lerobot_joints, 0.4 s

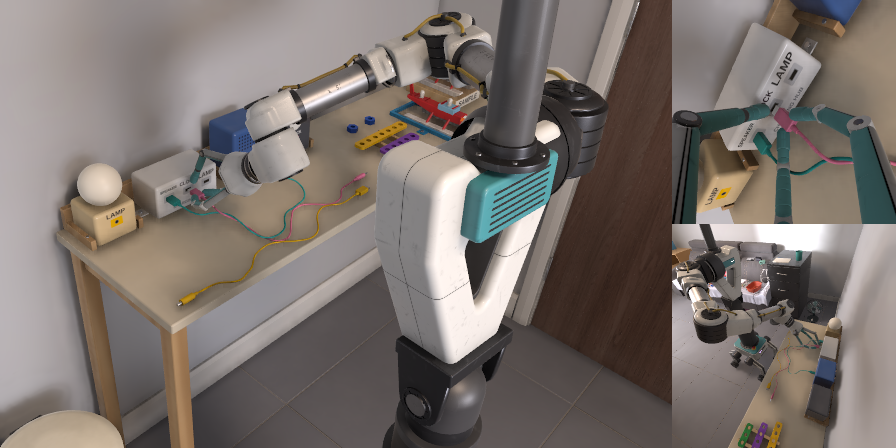R joints 91 34 -106 108 -154 64 91, 684 -56 54, 77 8 -63, -63 -6 -78, 23, tips 0 -25 200, 12 6 201, -13 7 200. Torso joints 284. Base. Camera -318 578 831, 56 -59 -58, -68 -73 8
{"j1.pos": 90.7, "j2.pos": 34.0, "j3.pos": -106.1, "j4.pos": 107.7, "j5.pos": -153.9, "j6.pos": 64.5, "j7.pos": 90.7, "grip.pos": 13, "thumb_x.pos": 0.0, "thumb_y.pos": -24.7, "thumb_z.pos": 199.6, "index_x.pos": 12.1, "index_y.pos": 6.3, "index_z.pos": 200.8, "middle_x.pos": -13.1, "middle_y.pos": 6.6, "middle_z.pos": 200.5, "t1.pos": 284.2, "forward.pos": 0.0, "left.pos": 0.0, "turn_left.pos": 0.0}

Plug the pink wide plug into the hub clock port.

{"j1.pos": 91.3, "j2.pos": 33.3, "j3.pos": -107.0, "j4.pos": 106.6, "j5.pos": -154.0, "j6.pos": 63.5, "j7.pos": 91.2, "grip.pos": 4, "thumb_x.pos": 0.0, "thumb_y.pos": -24.8, "thumb_z.pos": 199.6, "index_x.pos": 1.1, "index_y.pos": 5.3, "index_z.pos": 197.7, "middle_x.pos": -1.9, "middle_y.pos": 5.9, "middle_z.pos": 197.4, "t1.pos": 283.7, "forward.pos": 0.0, "left.pos": -0.1, "turn_left.pos": 0.0}
